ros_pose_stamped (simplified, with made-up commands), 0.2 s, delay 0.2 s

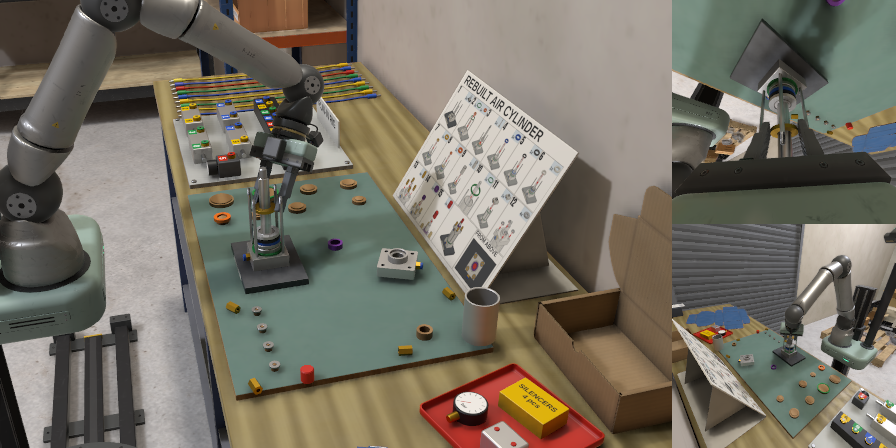R 456 -94 1002, -40 -40 -82, 71 -71 0, 38. Base. Camera 242 -1351 1667, 23 84 -49, 96 -27 -1
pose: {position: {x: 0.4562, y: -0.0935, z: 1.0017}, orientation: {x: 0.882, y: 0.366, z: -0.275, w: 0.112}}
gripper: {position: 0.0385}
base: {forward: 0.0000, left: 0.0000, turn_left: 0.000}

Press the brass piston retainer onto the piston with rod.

pose: {position: {x: 0.4555, y: -0.0932, z: 0.9742}, orientation: {x: 0.882, y: 0.367, z: -0.275, w: 0.112}}
gripper: {position: 0.0301}
